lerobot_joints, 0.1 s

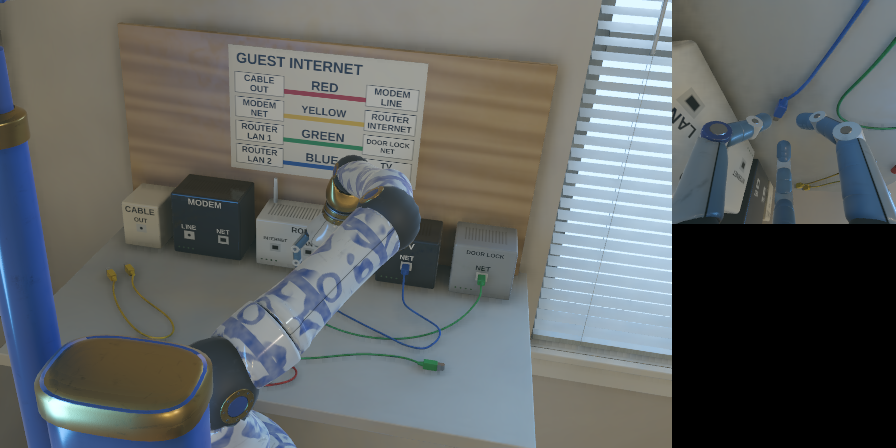R joints 40 66 63 73 -43 63 -127, 647 -18 55, 9 28 -95, -81 58 10, 34, tips 0 -25 146, 21 12 147, -22 12 147. Torso joints 506. Base. Camera -609 -237 848, 87 12 -47, 16 -99 4
{"j1.pos": 40.5, "j2.pos": 66.2, "j3.pos": 63.1, "j4.pos": 73.1, "j5.pos": -43.3, "j6.pos": 63.5, "j7.pos": -127.0, "grip.pos": 24, "thumb_x.pos": 0.0, "thumb_y.pos": -25.0, "thumb_z.pos": 146.5, "index_x.pos": 21.4, "index_y.pos": 12.3, "index_z.pos": 146.6, "middle_x.pos": -21.5, "middle_y.pos": 12.2, "middle_z.pos": 146.7, "t1.pos": 506.2, "forward.pos": 0.0, "left.pos": 0.0, "turn_left.pos": 0.0}

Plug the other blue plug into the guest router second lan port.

{"j1.pos": 40.4, "j2.pos": 66.4, "j3.pos": 63.1, "j4.pos": 73.0, "j5.pos": -43.4, "j6.pos": 63.4, "j7.pos": -127.2, "grip.pos": 24, "thumb_x.pos": 0.0, "thumb_y.pos": -24.8, "thumb_z.pos": 146.2, "index_x.pos": 21.3, "index_y.pos": 12.1, "index_z.pos": 146.5, "middle_x.pos": -22.0, "middle_y.pos": 12.3, "middle_z.pos": 146.8, "t1.pos": 506.1, "forward.pos": 0.0, "left.pos": 0.0, "turn_left.pos": 0.0}
